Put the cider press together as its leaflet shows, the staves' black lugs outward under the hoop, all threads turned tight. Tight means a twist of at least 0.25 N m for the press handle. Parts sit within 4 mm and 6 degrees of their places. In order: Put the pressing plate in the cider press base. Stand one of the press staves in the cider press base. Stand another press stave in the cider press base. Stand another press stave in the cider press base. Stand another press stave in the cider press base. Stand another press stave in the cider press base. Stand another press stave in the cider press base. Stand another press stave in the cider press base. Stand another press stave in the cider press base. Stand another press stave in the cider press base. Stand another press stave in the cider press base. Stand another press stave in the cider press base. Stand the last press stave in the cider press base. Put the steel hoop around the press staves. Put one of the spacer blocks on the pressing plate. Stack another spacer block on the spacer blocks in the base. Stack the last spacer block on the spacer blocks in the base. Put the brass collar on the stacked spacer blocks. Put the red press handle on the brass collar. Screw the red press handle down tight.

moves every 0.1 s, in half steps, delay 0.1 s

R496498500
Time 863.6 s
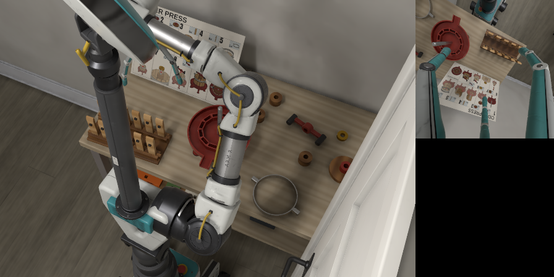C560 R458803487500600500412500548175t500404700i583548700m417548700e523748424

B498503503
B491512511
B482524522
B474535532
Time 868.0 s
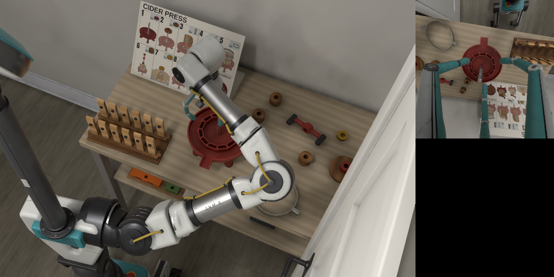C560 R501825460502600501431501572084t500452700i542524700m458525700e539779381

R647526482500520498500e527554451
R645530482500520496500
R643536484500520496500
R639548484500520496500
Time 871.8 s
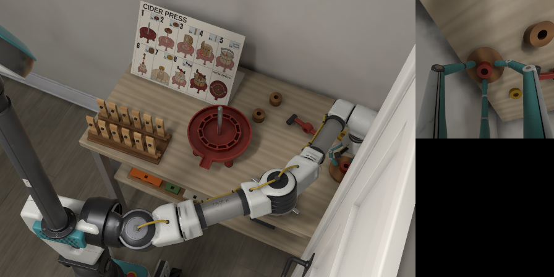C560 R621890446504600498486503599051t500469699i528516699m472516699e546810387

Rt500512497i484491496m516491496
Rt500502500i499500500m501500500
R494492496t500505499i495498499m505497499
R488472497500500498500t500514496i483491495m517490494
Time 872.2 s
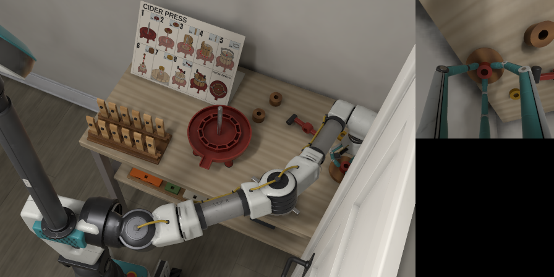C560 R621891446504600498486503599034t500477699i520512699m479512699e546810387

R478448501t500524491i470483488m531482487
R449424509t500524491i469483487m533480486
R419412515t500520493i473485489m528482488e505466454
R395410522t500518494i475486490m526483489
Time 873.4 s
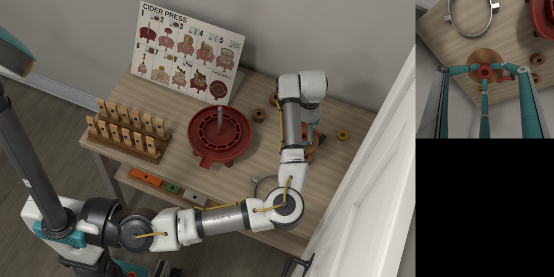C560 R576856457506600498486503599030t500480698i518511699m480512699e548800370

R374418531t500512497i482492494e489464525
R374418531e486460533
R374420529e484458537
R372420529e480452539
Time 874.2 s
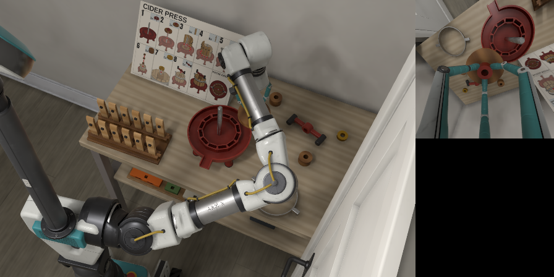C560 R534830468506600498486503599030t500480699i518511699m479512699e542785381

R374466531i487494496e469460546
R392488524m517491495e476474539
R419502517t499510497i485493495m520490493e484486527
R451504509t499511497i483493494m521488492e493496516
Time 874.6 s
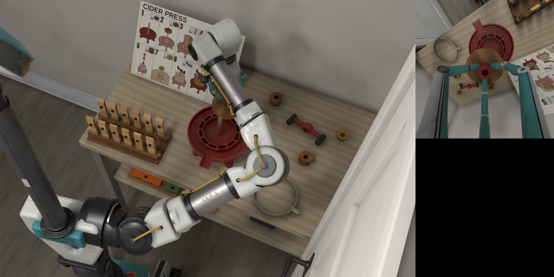C560 R516825473506600498486503599030t500480698i518511699m479512699e536777389

Re498500506
R492498500m519488493
Ri483495495
hold
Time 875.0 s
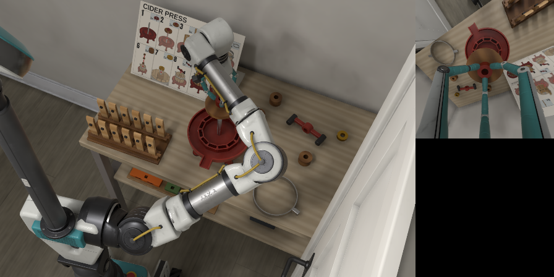C560 R510826474505600498486503599030t500480698i518510698m479513699e535776391

R496496498m520487493
hold
hold
hold
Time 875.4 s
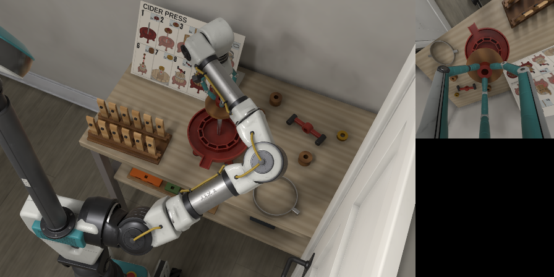C560 R510826474505600498486503599030t500480698i517510698m479512699e535776391

Rt499510498i485496496m520488493
hold
R494494498
R492492498t499508498i487497496m518490494
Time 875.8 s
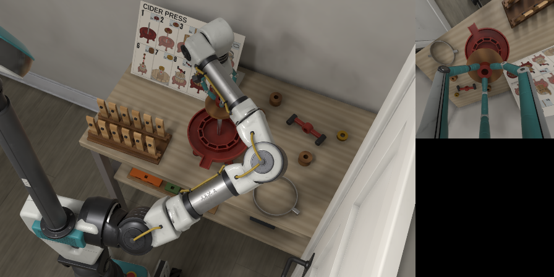C560 R510826474505600498486503599030t500480699i517511699m479512699e535776391

Rt499506499i490498497m515491495
Rt499504499i492500498m513492496
Rt500504499i493500498m511493496
Rt500503499i494500499m510494497
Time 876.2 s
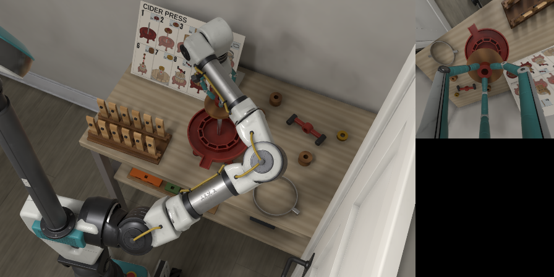C560 R510826474505600498486503599031t500480699i518511699m479512700e535775392

Rt500502499i495500499m509495497
R496500498
R496508496500500502500t500504499i494499498m511494496
R496520494500500504500t500508498i489497497m516491494
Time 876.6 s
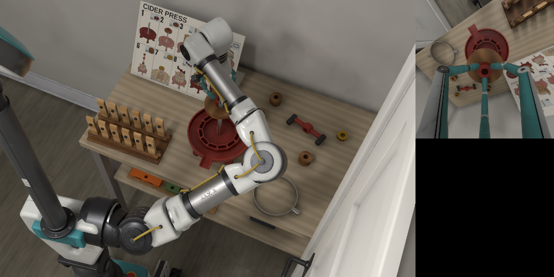C560 R510826474505600498486503599032t500479699i518512699m479512699e535775392

R498526494t499510497i486495495m519489493
R498532496t499511497i485494495m519489493
R498546498t499510497m517490494
R496564498m518490494
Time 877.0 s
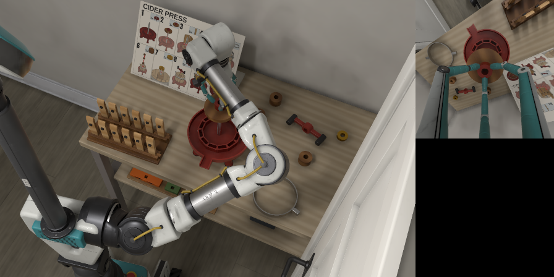C560 R510831474503600498486503599030t500480699i518511699m479512699e536778391

R498578500t499510497e519534491
R496584498e517532491
R496586498502500502500
R496588498t499510497i485494495m519489493
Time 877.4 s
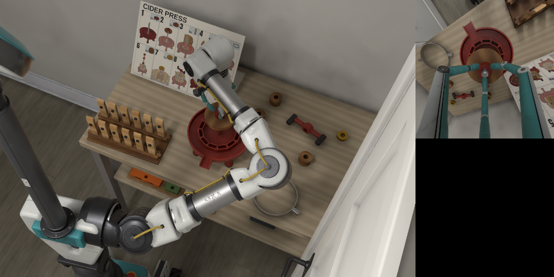C560 R510844474503600498486503599030t500480699i518511699m480512699e538783390

R498588498t499510497
R498586498t499510497
R496582498t499511497i484494495e510530499
R496574498
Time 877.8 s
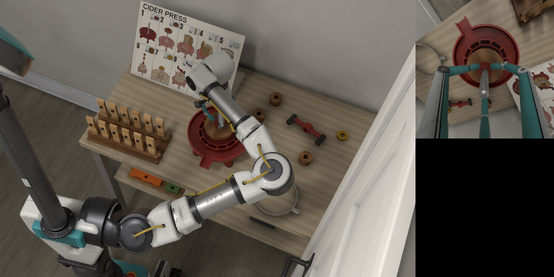C560 R510860474502600498486502599030t500480699i518511699m480512699e541789390

R496556498
R496538498
R496520498
Rt499510497i485494495
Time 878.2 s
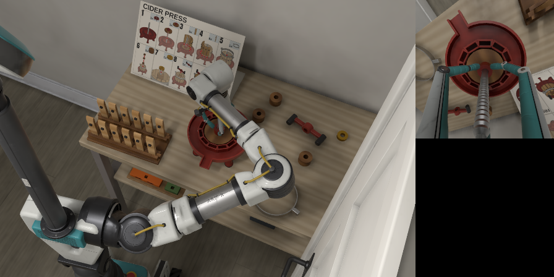C560 R509870474502600498486502599030t500480699i518511699m479512699e542792390

R498500498
hold
Rt499511497i484493495m522488492
Rt499511497
Rt500505499i492497498m510494497
Rt500499500i500501500m499500500
Ri501501500
Rt500499500i501501500m499501500
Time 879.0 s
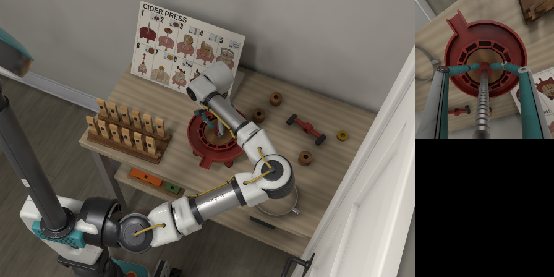C560 R509870474502600499486502599032t500479699i518512698m478512699e542793390

Rt500498500i502501500m499501500
Rt500497500i502501500m498502500
Rt500493500i505502500m496503500
Ri505502500m497501500
Rt500496500
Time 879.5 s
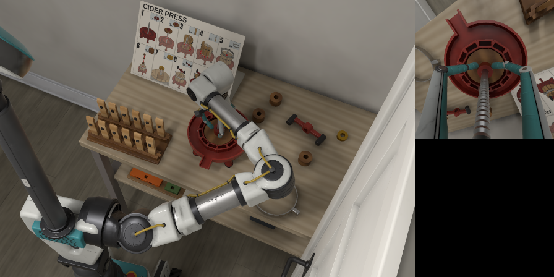C560 R509871474502600498486502599041t500474699i522514699m475515699e542793390

Rt500498501i502501501
R498482500
R498456500
R496418500500500498500
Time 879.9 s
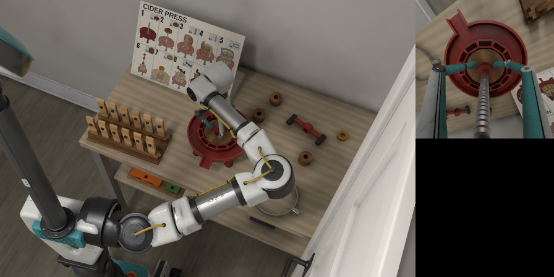C560 R509870474502600498486502599048t500470700i526515699m474515699e542793390

R496384498t500501500e488460497
R496360498500490498500t500506500i496497500m505497500e484450499
R496348498500472500500m509495500e482450501
R478360499500448500500t500506500i496497500m504498500e479454509
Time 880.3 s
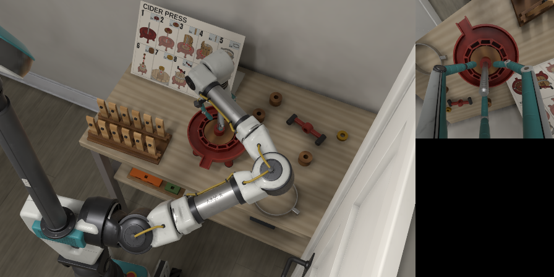C560 R510854474503600499485502599045t500472700i525515700m475514699e540787389

R450384499498426500500t500505500i495497500m504498500e477460519
R410424503498414500500t500501500i499499500m501500500e472464534
R376466505498408500500t500510497i487493496m514492496e471474544
R353500508498408502500t500501500i498499500m501500500e469482554
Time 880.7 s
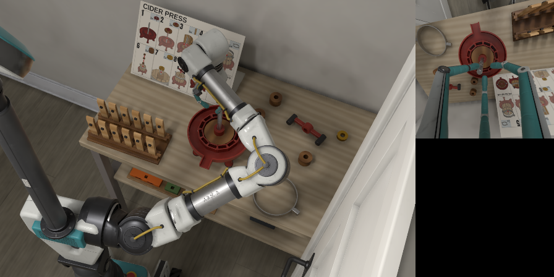C560 R503834474503600500450502587031t500478700i520511700m481511699e536779392

R345520507498410502500t500507498i491495498m507496498e466488562
R345528507500412502500t500496501i505503502m494503502e462492568
R345532507500412502500e458496574
R345532505500410502500e453502577
